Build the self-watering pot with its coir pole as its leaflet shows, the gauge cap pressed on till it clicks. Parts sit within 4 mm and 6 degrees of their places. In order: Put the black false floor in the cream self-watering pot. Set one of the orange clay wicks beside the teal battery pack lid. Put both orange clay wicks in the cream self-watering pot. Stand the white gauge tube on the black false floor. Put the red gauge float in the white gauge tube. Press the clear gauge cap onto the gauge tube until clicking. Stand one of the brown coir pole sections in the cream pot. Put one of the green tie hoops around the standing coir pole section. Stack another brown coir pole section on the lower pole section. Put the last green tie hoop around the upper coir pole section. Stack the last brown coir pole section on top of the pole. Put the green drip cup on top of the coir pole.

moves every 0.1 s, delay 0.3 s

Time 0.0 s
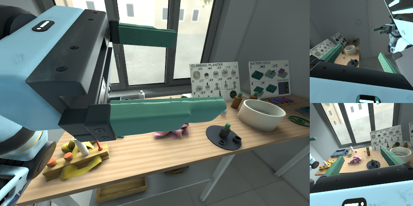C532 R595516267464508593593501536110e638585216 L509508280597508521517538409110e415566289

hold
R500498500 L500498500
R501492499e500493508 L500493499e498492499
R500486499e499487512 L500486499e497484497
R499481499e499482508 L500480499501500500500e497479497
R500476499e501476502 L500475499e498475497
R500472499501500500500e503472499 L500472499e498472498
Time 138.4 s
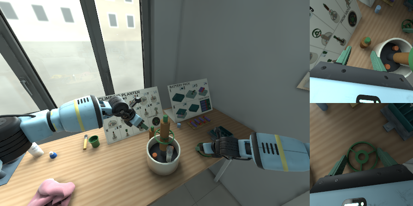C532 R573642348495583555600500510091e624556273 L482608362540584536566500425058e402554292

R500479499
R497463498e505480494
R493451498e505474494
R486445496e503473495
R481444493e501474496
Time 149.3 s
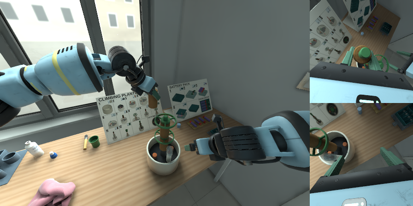C532 R546601321493584555599500513108e621531272 L498556354542578546574500432040e410528291

L516500452499493501500
L517500467499495501500
L515500483e514489499
L509500493
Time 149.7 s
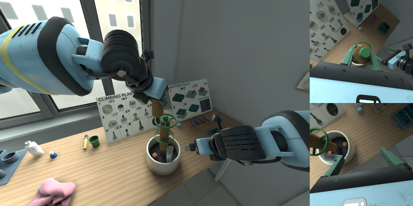C531 R546600320493583555599500513108e622531272 L503552330535578552583499445040e408516286

L504500497
L501500499500499499500
hold
L501500500500500500500
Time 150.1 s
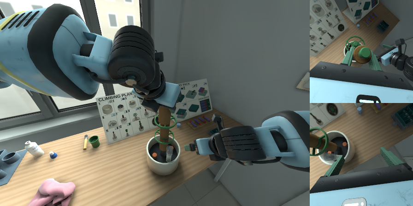C532 R546601320493583555599500513108e621531272 L508552323533579553585500447040e414511285

hold
hold
hold
hold
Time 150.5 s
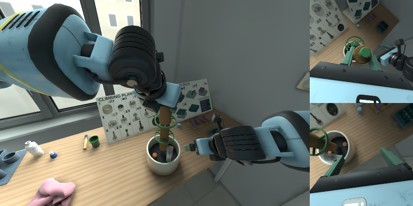C531 R546601320493583555599500513108e621531272 L509552323533578553586499448040e414511285

L501500507
L502501516
L503502524
L504504528
L503506524
L502509518
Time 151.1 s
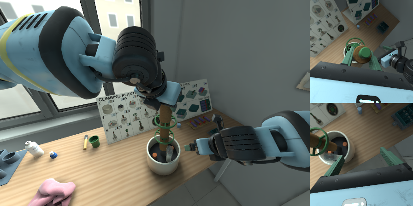C531 R546600320493583555599500513108e621531272 L509552326533579553585499448040e415512286

L501509509
L500508502
L500507500
L500507500
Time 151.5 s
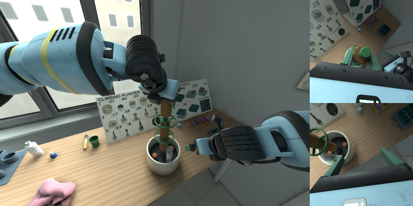C532 R546601320493584555599500513108e621531272 L511555337533579552585499448040e418516289

hold
hold
hold
L500504500
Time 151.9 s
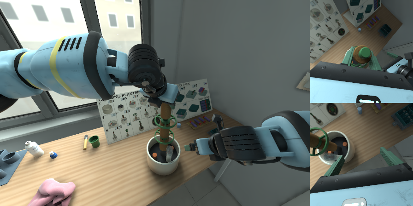C531 R546601320493583555599500513108e621531272 L511558337533578553585499448040e418518290

L500508500
L500509500
L500507500
hold
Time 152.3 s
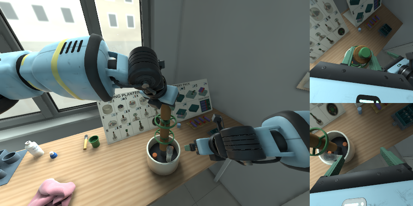C531 R546600320493583555599500513108e621531272 L511559337533578553585499448040e418518290

hold
hold
L500501500500500500518
hold
